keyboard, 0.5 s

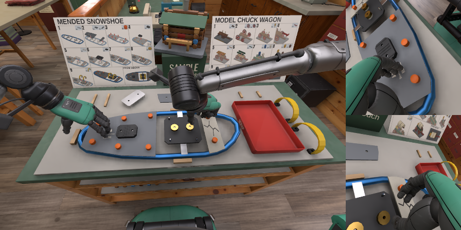R 83 358 280, 1 100 -1, 69 0 73, 32, tips 15 24 124, 23 70 126, 6 70 125, -10 40 66, -21 39 59. L -286 392 240, -23 97 -1, -97 -23 -6, 96, tips 15 12 123, 21 -106 124, 4 -106 126, -13 -107 122, -28 -104 102. Base. Head -3 43. Camera 1276, 1 78 63, 100 -1 0

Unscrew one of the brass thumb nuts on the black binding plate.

R> a62 f2 s10 i1 e33
